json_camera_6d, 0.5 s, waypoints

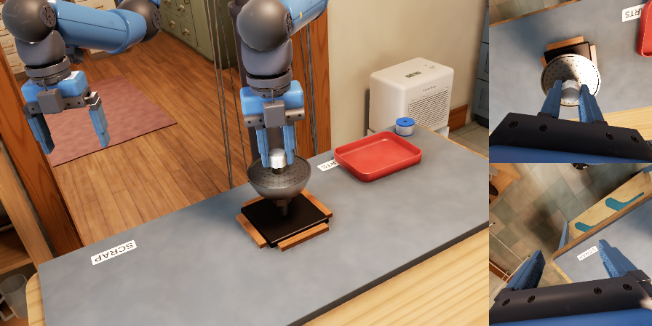R -305 -39 825, 13 84 53, 99 -12 -4, 94. L 55 -12 770, 12 84 53, 99 -13 -2, 30. Base. Camera 561, -13 -84 -53
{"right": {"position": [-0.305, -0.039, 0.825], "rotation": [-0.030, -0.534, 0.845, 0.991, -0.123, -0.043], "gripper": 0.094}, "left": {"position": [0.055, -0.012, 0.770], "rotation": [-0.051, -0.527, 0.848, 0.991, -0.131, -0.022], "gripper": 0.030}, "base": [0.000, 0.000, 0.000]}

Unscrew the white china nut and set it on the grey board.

{"right": {"position": [-0.305, -0.039, 0.825], "rotation": [-0.030, -0.533, 0.845, 0.991, -0.123, -0.043], "gripper": 0.094}, "left": {"position": [0.055, -0.013, 0.769], "rotation": [-0.889, -0.141, 0.436, 0.440, -0.526, 0.728], "gripper": 0.024}, "base": [0.000, 0.000, 0.000]}
